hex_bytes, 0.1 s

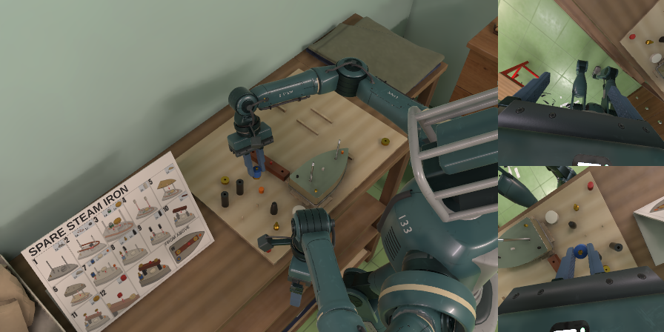R 22 1214 922, 17 93 -32, -88 0 -48, 23. L 117 1095 543, 0 100 0, 30 0 95, 110. Base. Camera 1361, 0 79 61, 100 0 0

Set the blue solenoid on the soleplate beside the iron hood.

89977B7FE8C7800607FF8800800800800800800000800800800
